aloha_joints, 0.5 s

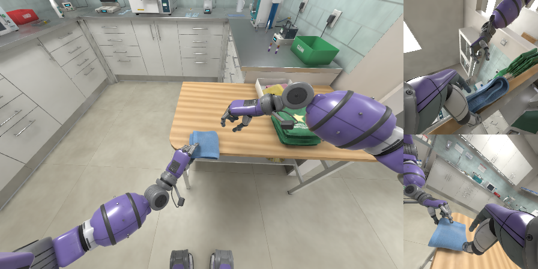R joints 77 54 -58 105 97 -50 -37, 495 -105 934, 8 24 -97, 32 91 26, 17, tips 15 25 125, 15 69 125, 7 44 74, -10 40 66. L joints 32 35 -57 95 -119 -35 146, 462 29 808, 75 -46 -47, -40 24 -88, 38, tips 15 -11 124, 15 -83 126, 6 -44 74, -10 -40 66. Torso joints 434. Base. Head 0 52. Camera 161 0 1310, 62 0 -78, 0 -100 0
[0.560, 0.620, -0.997, 1.663, -2.069, -0.617, 2.556, 0.39, 0.015, -0.011, 0.124, 0.015, -0.083, 0.126, 0.006, -0.044, 0.074, -0.010, -0.040, 0.066, 1.341, 0.945, -1.008, 1.829, 1.696, -0.865, -0.638, 0.17, 0.015, 0.025, 0.125, 0.015, 0.069, 0.125, 0.007, 0.044, 0.074, -0.010, 0.040, 0.066, 0.434, 0.000, 0.000, 0.000, -0.002, 0.902]

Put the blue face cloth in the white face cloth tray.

[0.549, 0.627, -0.967, 1.715, -2.031, -0.577, 2.509, 0.40, 0.016, -0.011, 0.124, 0.015, -0.084, 0.126, 0.006, -0.043, 0.074, -0.010, -0.040, 0.065, 1.341, 0.945, -1.008, 1.828, 1.696, -0.865, -0.638, 0.17, 0.015, 0.025, 0.125, 0.015, 0.069, 0.125, 0.007, 0.044, 0.074, -0.010, 0.040, 0.066, 0.434, 0.000, 0.000, 0.000, -0.001, 0.902]
